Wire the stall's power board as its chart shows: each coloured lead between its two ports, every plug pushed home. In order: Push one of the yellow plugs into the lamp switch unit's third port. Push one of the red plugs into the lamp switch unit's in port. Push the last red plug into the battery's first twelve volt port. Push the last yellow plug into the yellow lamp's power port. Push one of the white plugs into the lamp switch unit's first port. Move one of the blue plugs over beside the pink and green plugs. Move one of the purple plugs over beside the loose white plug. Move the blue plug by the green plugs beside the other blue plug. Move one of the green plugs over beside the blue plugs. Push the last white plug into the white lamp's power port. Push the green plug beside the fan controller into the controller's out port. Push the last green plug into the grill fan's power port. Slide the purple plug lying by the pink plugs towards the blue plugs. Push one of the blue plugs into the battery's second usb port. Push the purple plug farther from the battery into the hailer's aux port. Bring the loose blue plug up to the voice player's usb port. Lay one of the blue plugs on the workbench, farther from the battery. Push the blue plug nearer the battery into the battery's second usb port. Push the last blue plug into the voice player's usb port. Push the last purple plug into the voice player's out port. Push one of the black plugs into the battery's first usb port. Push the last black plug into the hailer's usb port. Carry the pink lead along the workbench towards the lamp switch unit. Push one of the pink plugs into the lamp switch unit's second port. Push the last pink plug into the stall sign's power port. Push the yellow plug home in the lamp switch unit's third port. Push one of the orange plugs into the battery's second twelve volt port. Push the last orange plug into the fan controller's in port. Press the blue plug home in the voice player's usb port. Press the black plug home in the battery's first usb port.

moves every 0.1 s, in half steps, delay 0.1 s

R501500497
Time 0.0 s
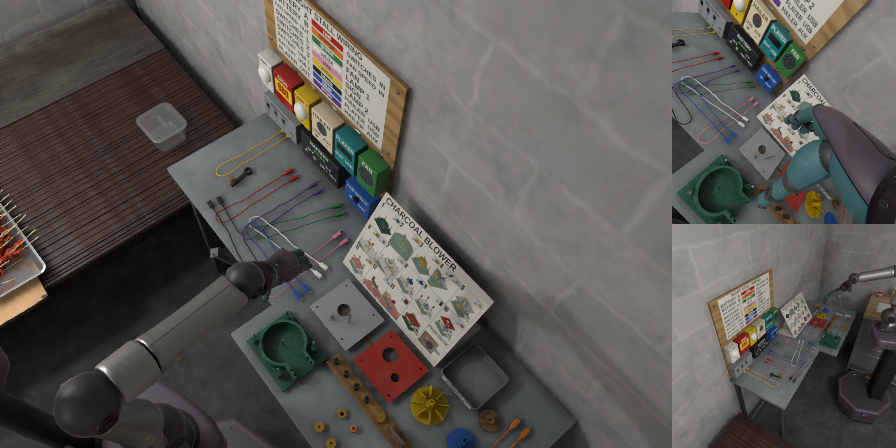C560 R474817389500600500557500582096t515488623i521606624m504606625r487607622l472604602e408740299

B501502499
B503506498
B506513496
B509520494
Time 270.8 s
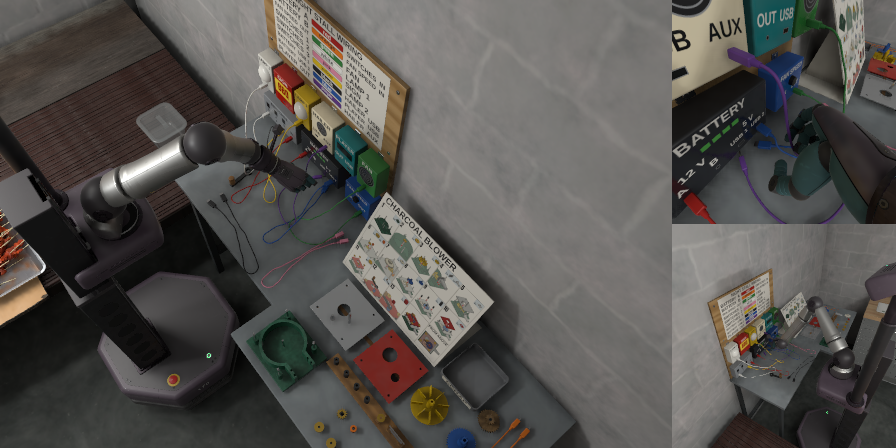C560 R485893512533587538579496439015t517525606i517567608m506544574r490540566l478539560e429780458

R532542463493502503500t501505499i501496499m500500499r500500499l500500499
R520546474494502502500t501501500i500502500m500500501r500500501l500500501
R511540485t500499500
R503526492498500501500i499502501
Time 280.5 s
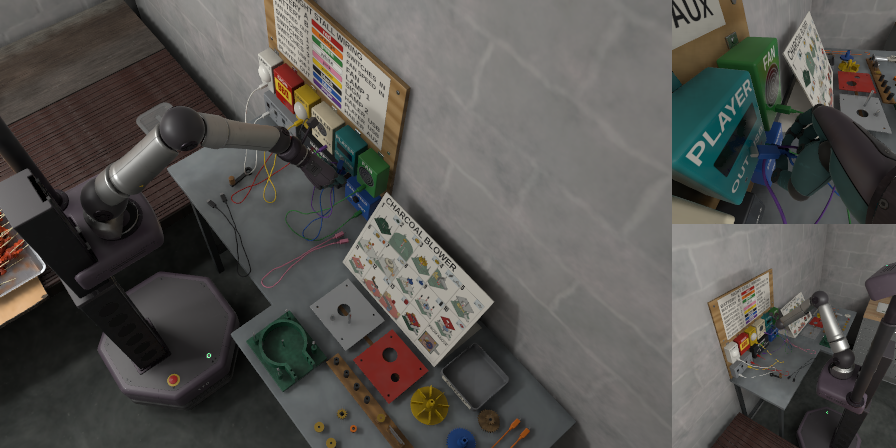C560 R510866496551579535557500418004t518532608i518558610m506545563r490543556l478542551e418766458

R454522482496498502500
R452538488494498502500
R458556498493496503500
R464568506493494503500
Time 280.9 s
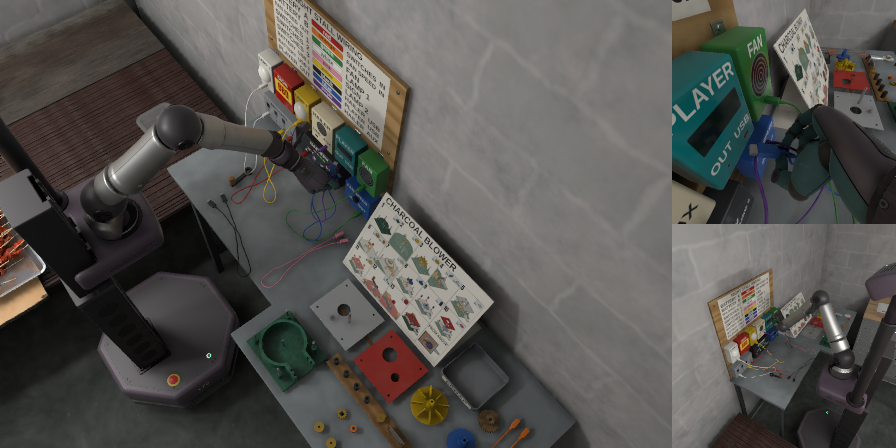C560 R504870494550580534558498419004t518532608i518558610m506545563r490543556l478542551e416765458

R469574513491494504500
R471578514492494506500
R475576513493496503500
R480574510494496502500
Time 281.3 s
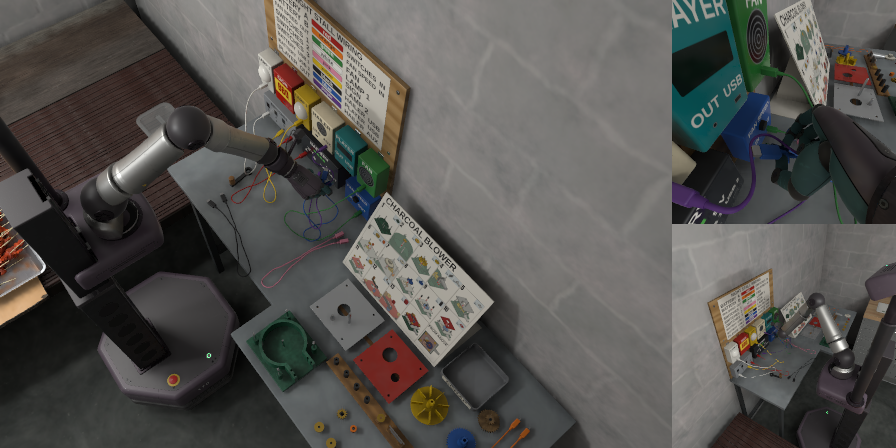C560 R499882496547582532561496421004t518532608i518558610m506545563r490543556l478542551e420770462

R483570507
R487568505
R489564505e531550513
R491562504
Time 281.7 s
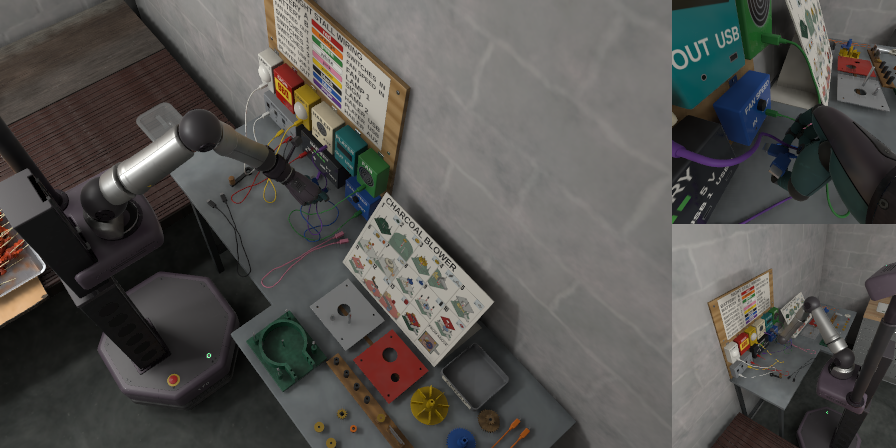C560 R497893497546583531562495422004t518532608i518558610m506545563r490543556l478542551e425777465

R493558505
R494552502
R494536502
hold
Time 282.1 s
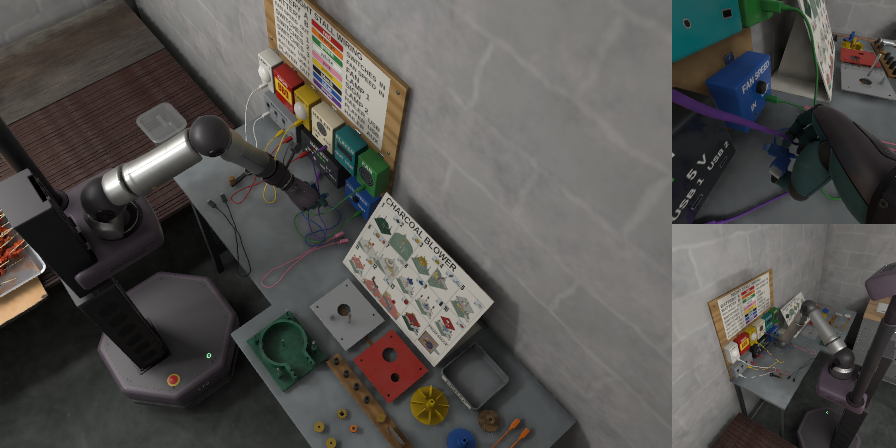C560 R496902498546583531562495421004t518532608i518558610m506545562r490543556l478542551e430784467

hold
hold
hold
hold
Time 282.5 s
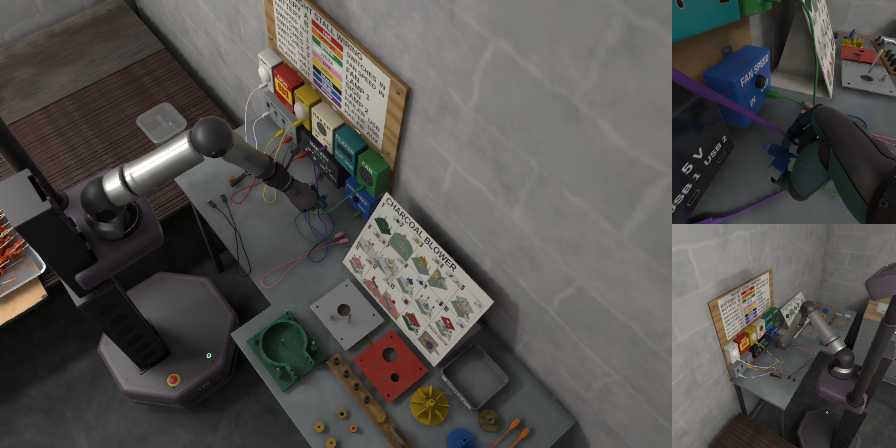C560 R496904498546583531562495421004t518532608i518558610m506545562r490543556l478542551e431786468

hold
hold
hold
hold
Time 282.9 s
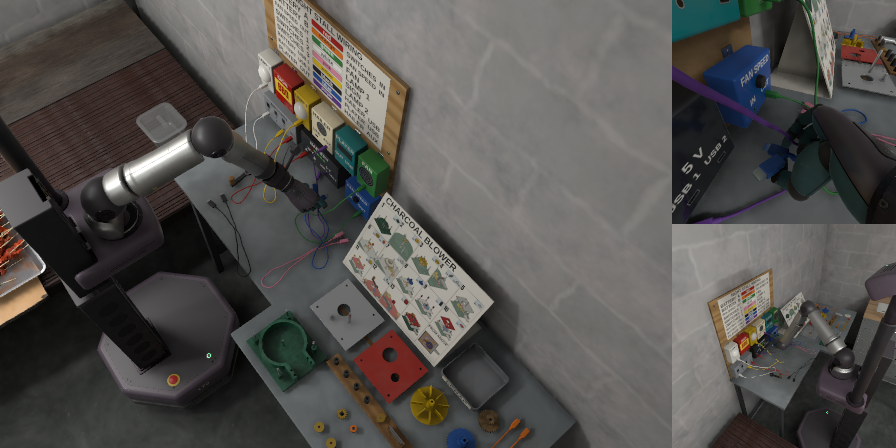C560 R496904498546583531562495421004t518532608i518558610m506545562r490543556l478542551e431786468

R502506495500508500500
R505512491500514500500
R508518488500520500500
R512520486500522500500
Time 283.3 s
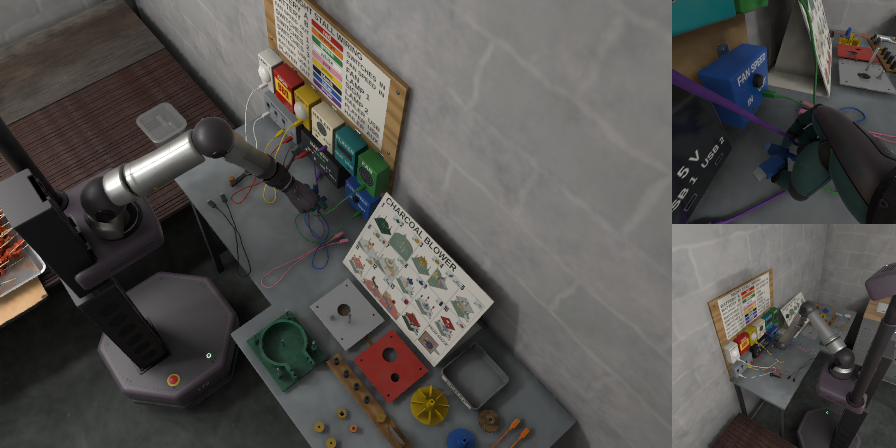C560 R496905497547583529558495419004t518532608i518558610m506545562r490543556l478542551e431787469

R512522486500522500500
R512522486500522500500
R510524487500522500500
R507528486500522500500
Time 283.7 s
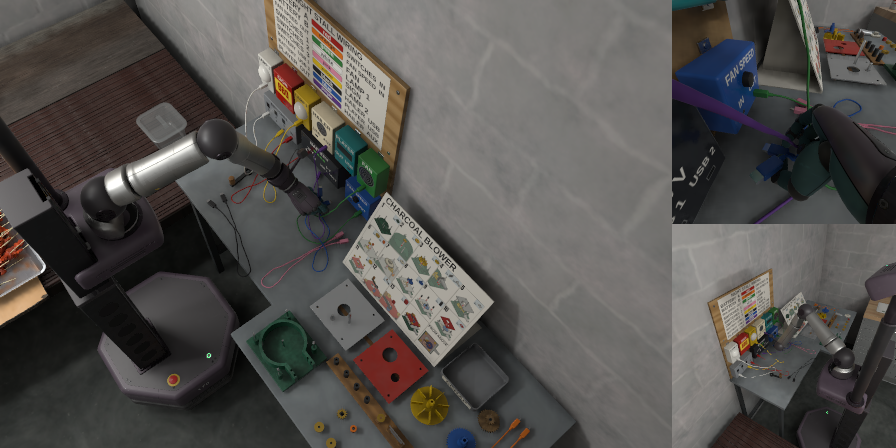C560 R498909495550583523548495413004t518532608i518558610m506545562r490543556l478542551e433791470

R506530489
R503530492
R500522496
hold
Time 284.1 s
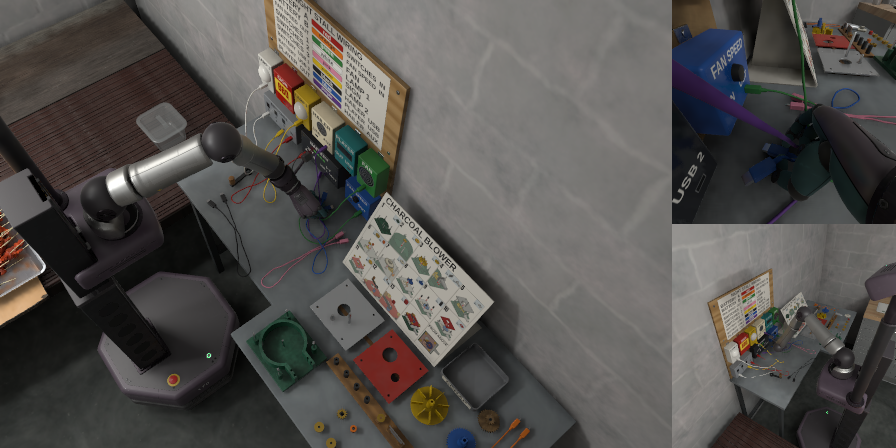C560 R499913494552584519541495409004t518532608i518558610m506545562r490543556l478542551e434796472

hold
hold
hold
hold
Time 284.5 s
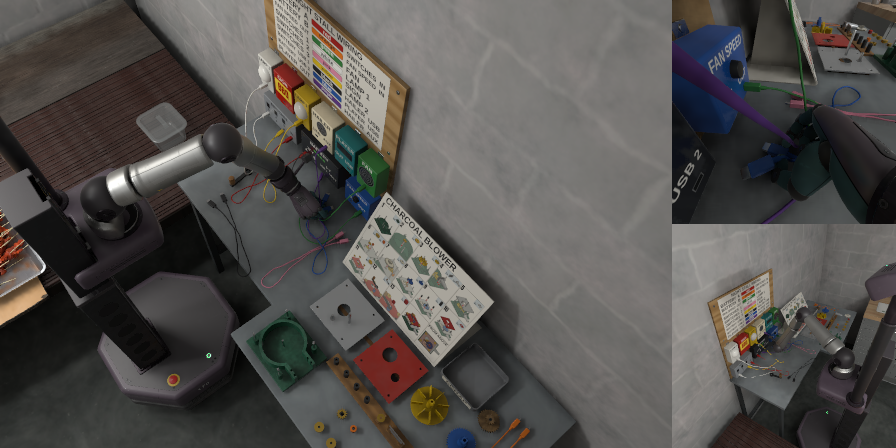C560 R499914494552583518541494409004t518532608i518558609m506545562r490543556l478542551e435798472

Rt501515492i503485491m500500501
Rt500509495i502491494m500499503r500499502l500499501
Rt498497499i499506498m500498507r500497504l501499503
Rt498488500i498516498m500499507r500498508l501498507
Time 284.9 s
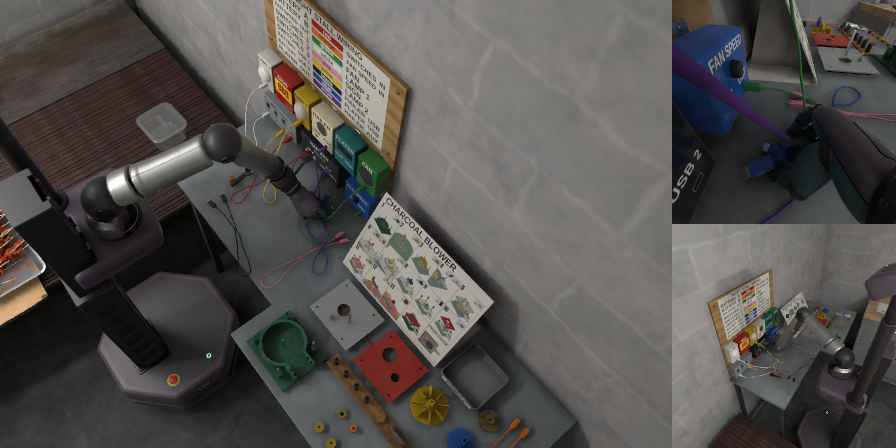C560 R499914494552584518541494409004t518532607i519558609m506544563r490542557l478541551e435798472

Rt498485500i498518499m500498509r500499505l500499505
Rt499489501i498515500m500501509r500500503
R499502498502500499500t500495499i499509499m500502509r500500503l500500503
Rm500503507r500500504
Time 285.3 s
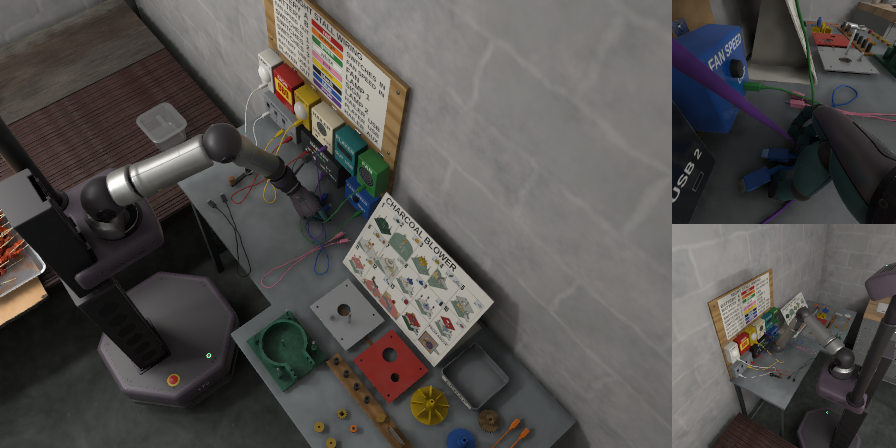C560 R499914494552584518541495409027t515518607i516578607m506542572r490540563l478540557e435798472

Rt501499499i500501500m500502506l501500503
Ri500498500r500500501l501499503
Ri500496501m499502502
Rr500500499
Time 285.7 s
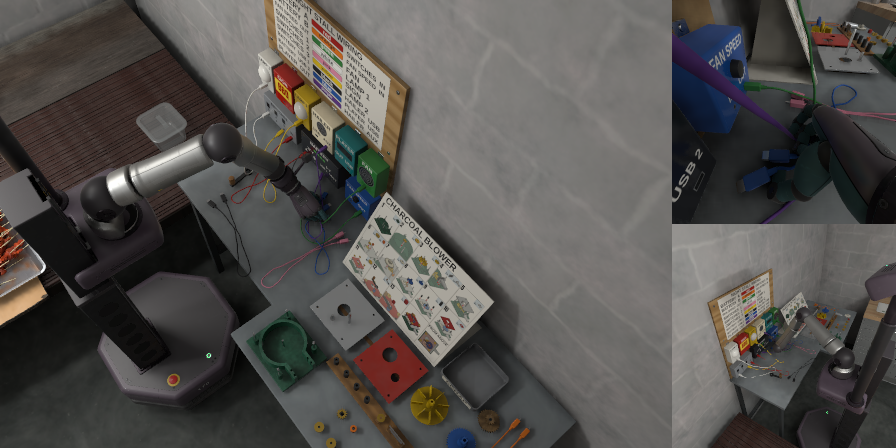C560 R499914494552583518541495409029t516517607i516579607m506544577r490540567l479539561e435798473

Rt500500499m500501500
hold
Rm500500499
hold
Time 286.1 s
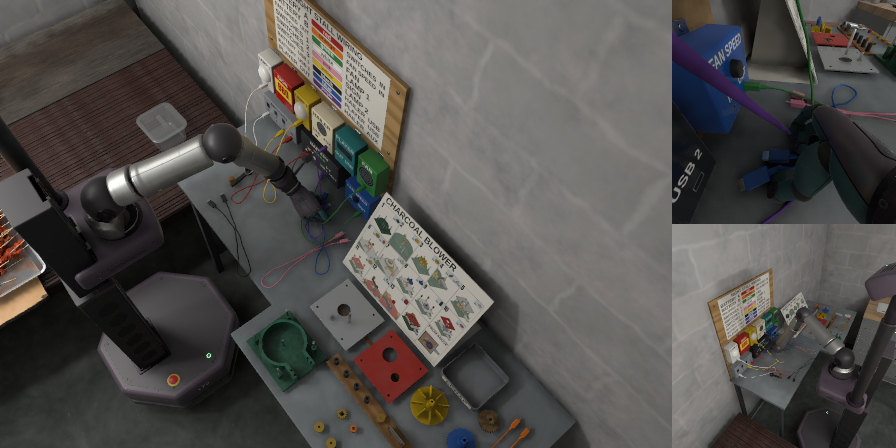C560 R499914494552583518541495409028t516518606i516576608m506544576r490540566l479538561e435798472

Rl500500499
Rm501500500
R498500496
R491500493l499501499
R481498491
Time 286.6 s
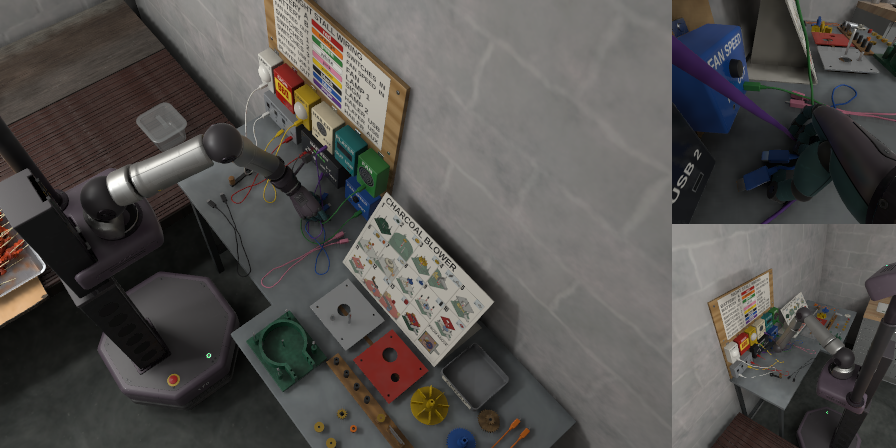C560 R499914494552583518541495409027t516518606i516576608m507544575r490540566l479538560e435798472

R473496487t500499500m500499500
R470490486
R475484487
R480480489
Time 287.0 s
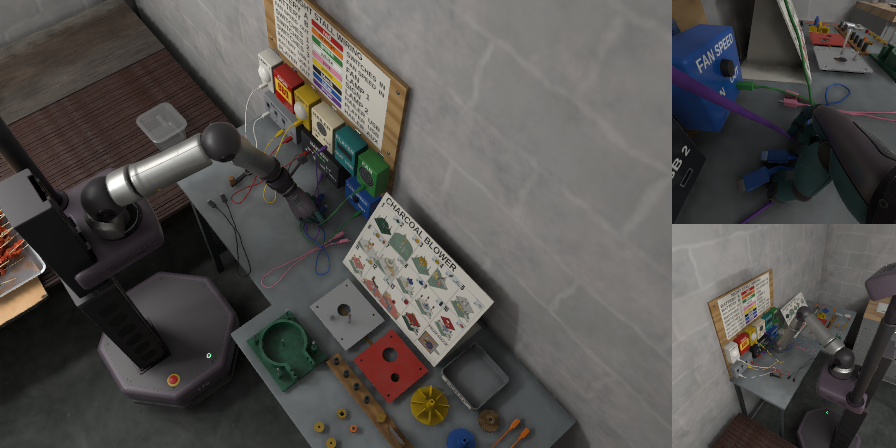C560 R496913492552583518541495409027t516517606i516576608m507543574r490540566l478539560e434796472

R488482492m499501501l501500500
hold
hold
hold
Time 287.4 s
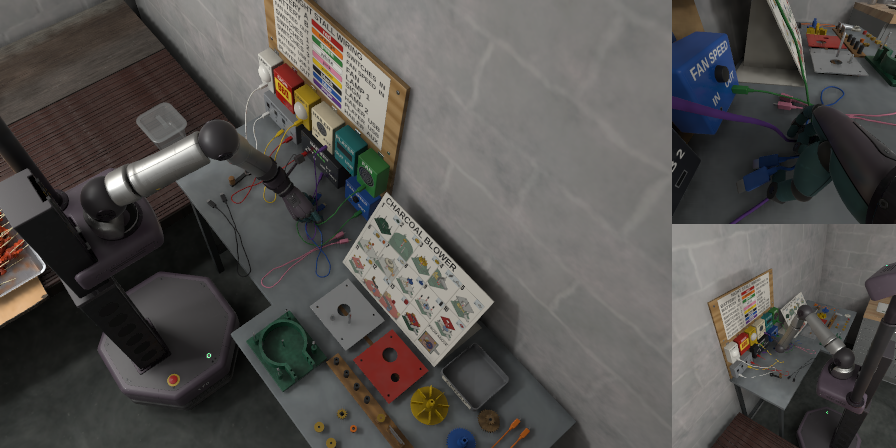C560 R494911491552583519541495409028t516517606i516576608m506544575r490540566l479539560e433793471

Rt500501500
Rm501500499
hold
hold
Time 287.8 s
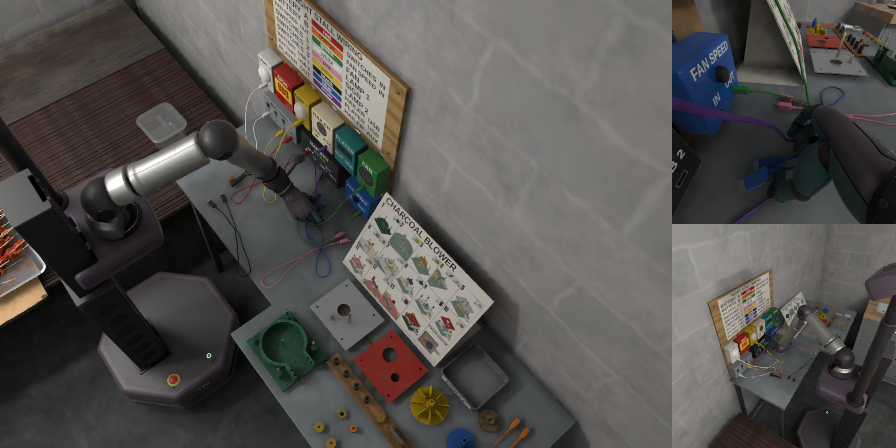C560 R494911491552583519541495409027t516518607i516576608m506544574r490540566l479539560e433793471

hold
Rt500499500
hold
hold
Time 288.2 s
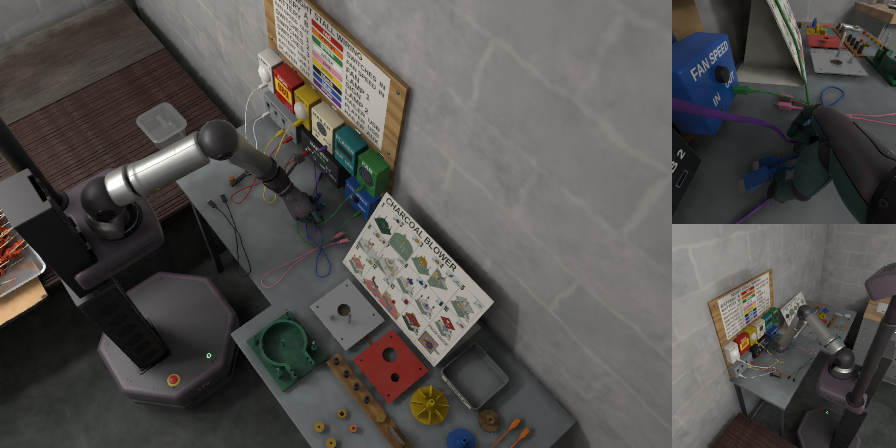C560 R494911491552583519541495409027t516517607i516576608m507544574r490540566l479539560e433793471

hold
hold
hold
Rm499500501
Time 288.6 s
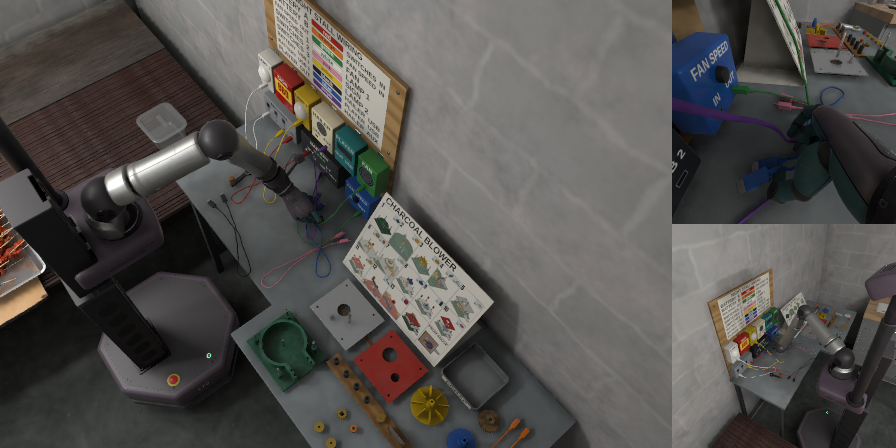C560 R494911491552583519541495409028t516517607i516576608m507544574r490540566l479539560e433793471

hold
Rt500501500
hold
hold
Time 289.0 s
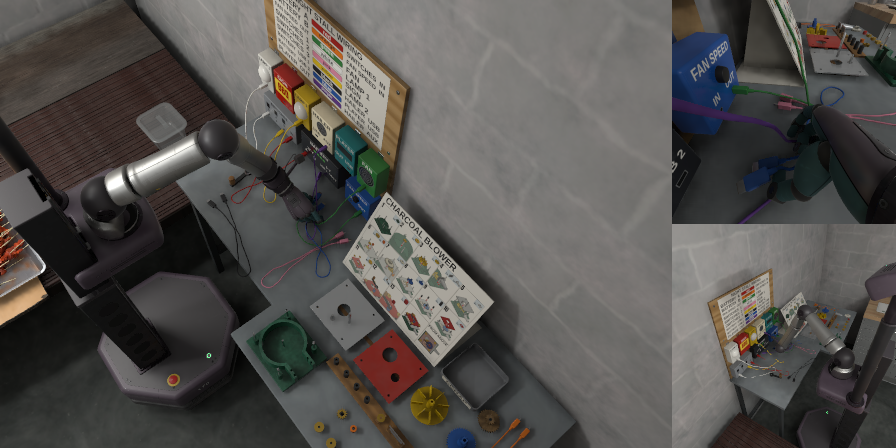C560 R494911491552583519541495409027t516517607i516576608m506543575r490540566l479539560e433793471

hold
Rm501500500
hold
Rt500500499
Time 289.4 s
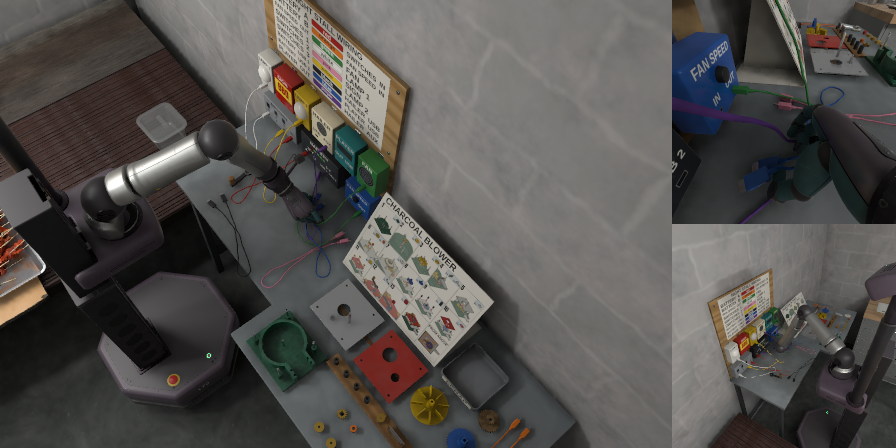C560 R494911491552583519541495409027t516518607i516576608m506544575r490540566l479539560e433793471

hold
hold
Rt500499500m500501499
hold
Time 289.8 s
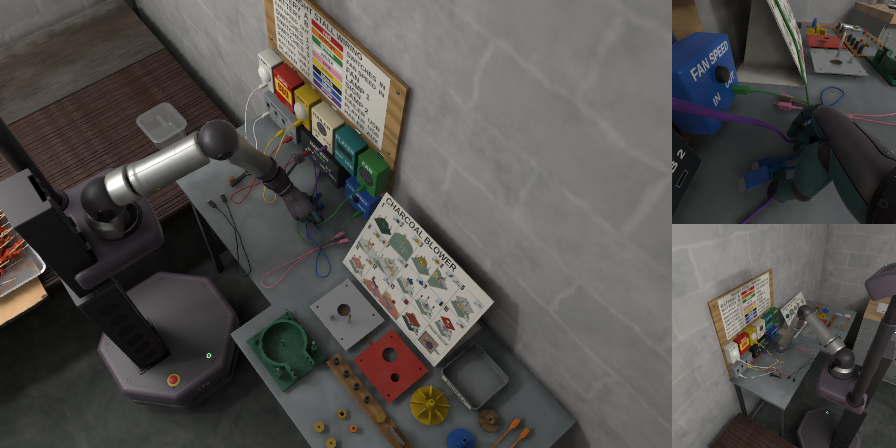C560 R494911491552583519541495409027t516518606i516576608m506544575r490540566l479539560e433793471

hold
Rt500499500
Rm500500501
Rm500499501
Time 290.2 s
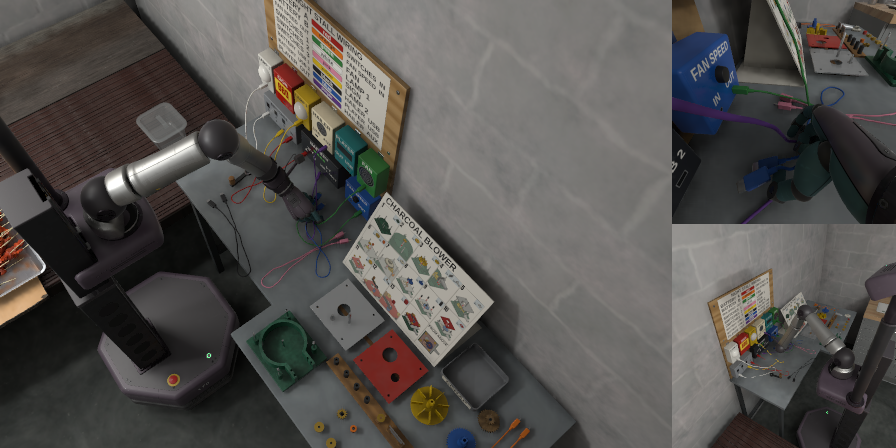C560 R494911491552583519541495409028t516517606i516576608m506544574r490540566l479539560e433793471

hold
hold
Rm499500500
R494500502
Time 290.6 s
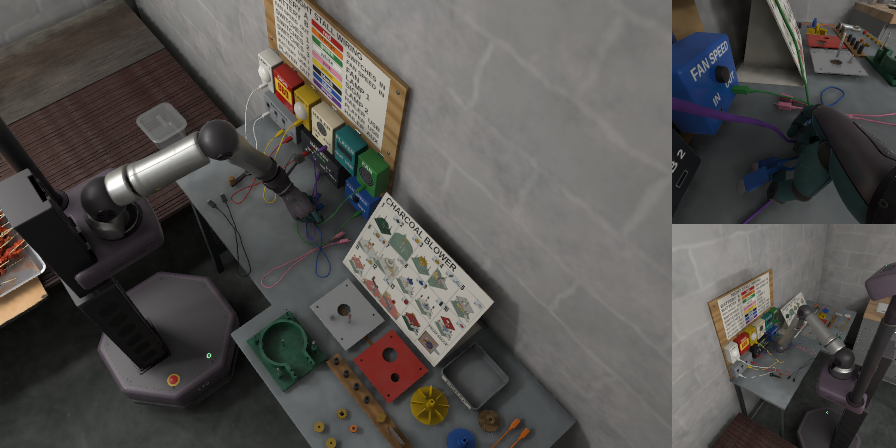C560 R494911491552583519541495409028t516517606i516576608m506543574r490540566l479539560e433793471

R489502511
R479506517
R472504520
R464498517m501500500
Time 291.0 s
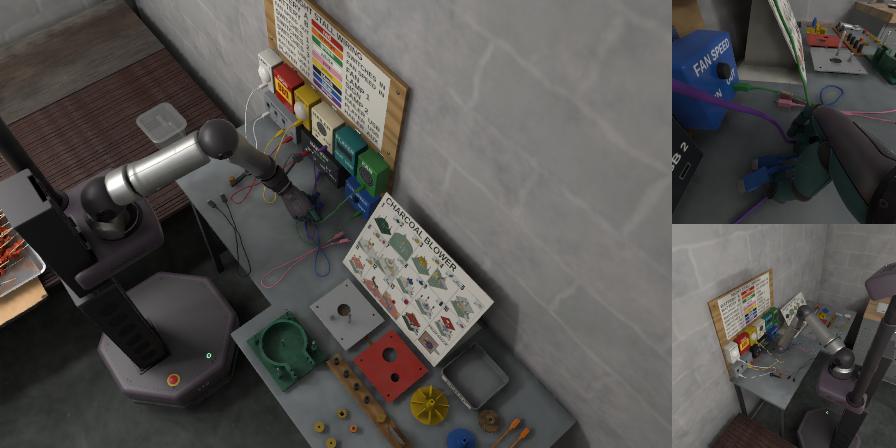C560 R492911493552583519541495409028t516517606i516576608m505543574r490540566l479539560e433793472

R457484505
R454470493
R453454481
R456446473t500501500
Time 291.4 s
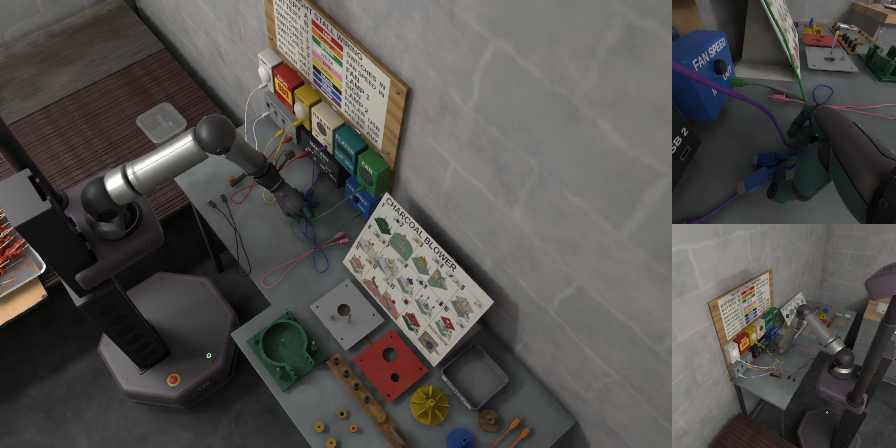C560 R486909494552583519541495409028t516517606i516576608m506543574r490540566l479539560e431791474

R462446472
R470456476
R480472484
hold
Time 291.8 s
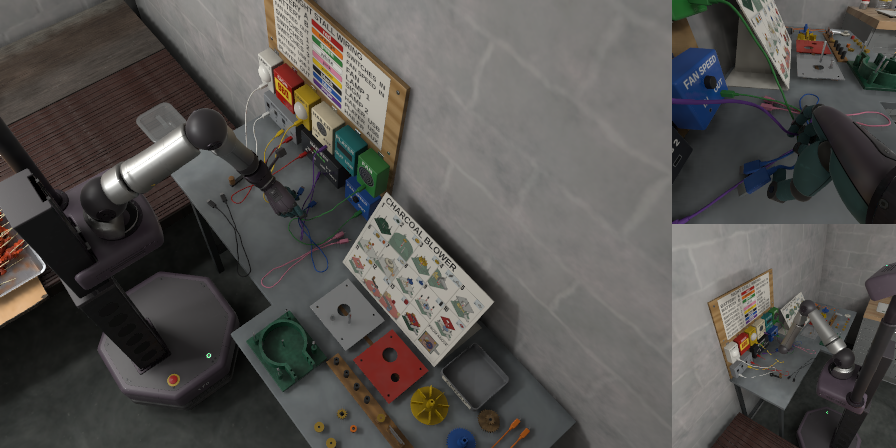C560 R480901490552583519541495409027t516518606i516576608m506543574r490540566l479539560e428782471

Rt500499500
hold
hold
hold
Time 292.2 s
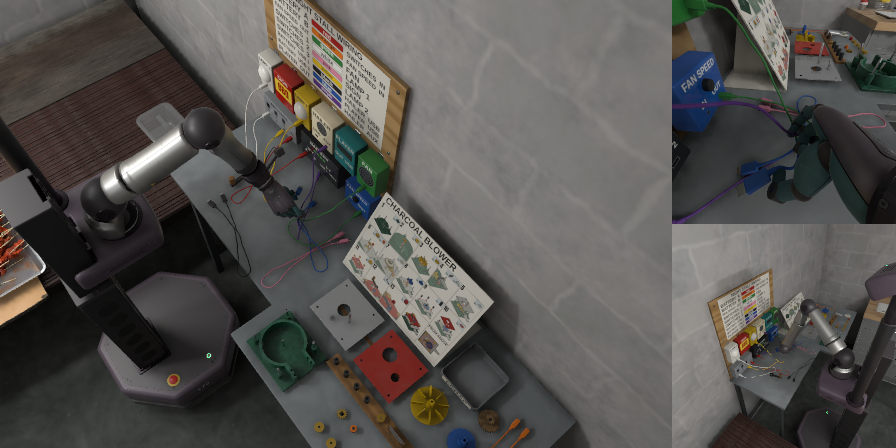C560 R480900489552583519541495409028t516517607i516576608m506543574r490540566l479539560e427781470

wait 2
R514502492e509508490
R531506485
R547510478t500501500
R555512475
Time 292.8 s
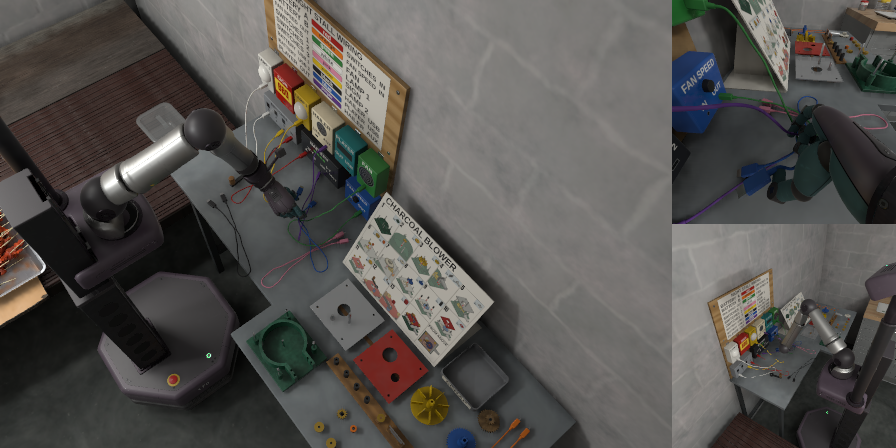C560 R481901489552583519541495409028t516517607i516576608m506543574r490540566l479539560e427781469

R557514476
R554516480
R550520484
R543522489
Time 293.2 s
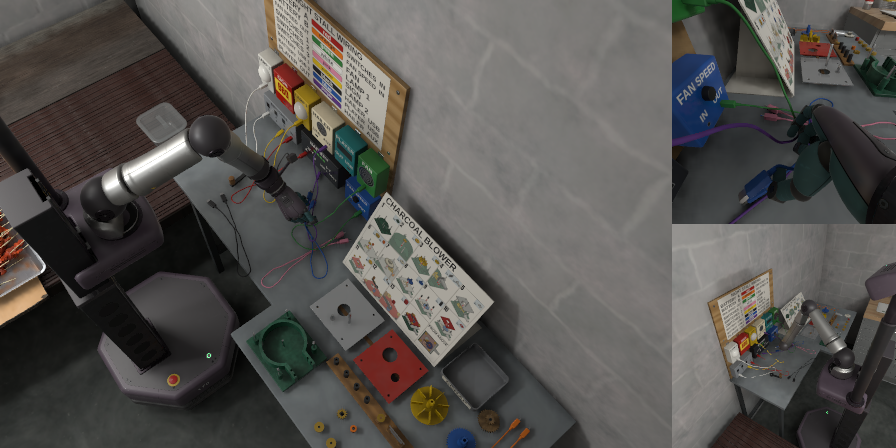C560 R490903485552583519541495409027t516518607i516576608m506543574r490540566l479539560e430784467

R537524495
R530524498
R522516500
hold
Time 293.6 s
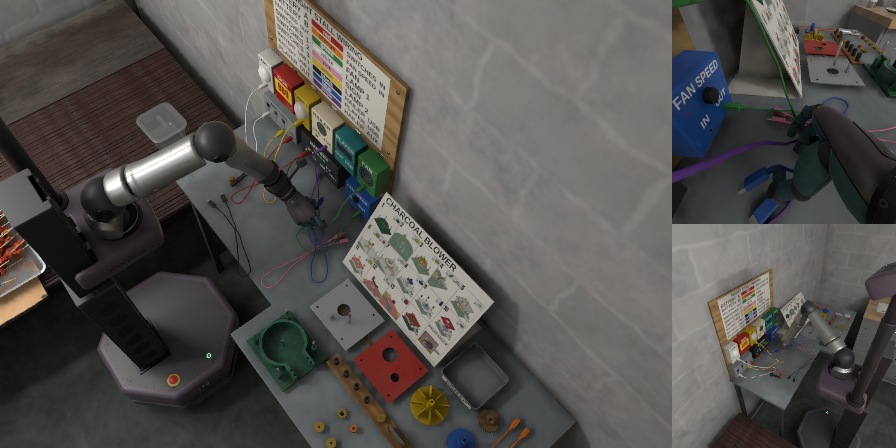C560 R497907484552583519541495409027t516518607i516576608m506543574r490540566l479539560e432789466

R504502498
hold
hold
Rm499500500
